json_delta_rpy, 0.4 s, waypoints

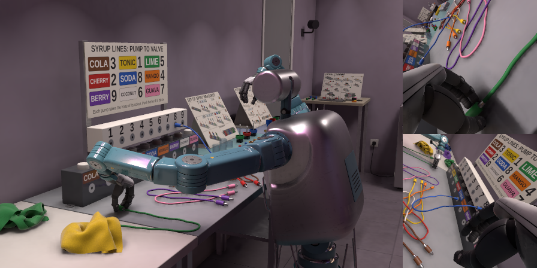R 423 -372 288, 9 17 -98, 58 79 19, 25, tips 15 27 125, 24 66 125, 6 67 125. L 548 455 16, 20 -3 -98, 7 100 -2, 24, tips 15 -27 124, 23 -66 125, 6 -67 125. Base. Camera -337 1628 520, 44 -88 -18, -89 -45 0

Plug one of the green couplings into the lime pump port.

{"right": {"position": {"x": 0.2, "y": 0.2, "z": 0.0}, "thumb": {"thumb_x": 0.2, "thumb_y": -0.7, "thumb_z": -0.7}, "index": {"index_x": 0.0, "index_y": -0.1, "index_z": 0.0}, "middle": {"middle_x": 0.0, "middle_y": -0.1, "middle_z": 0.0}}, "left": {"position": {"x": 0.1, "y": 0.5, "z": -1.5}, "rotation": {"roll": 0.2, "pitch": 0.1, "yaw": 0.0}, "grip": 0.13, "thumb": {"thumb_x": 0.1, "thumb_y": -6.4, "thumb_z": 0.0}, "index": {"index_x": 0.1, "index_y": 5.6, "index_z": 0.2}, "middle": {"middle_x": 0.0, "middle_y": 7.6, "middle_z": 0.1}}}
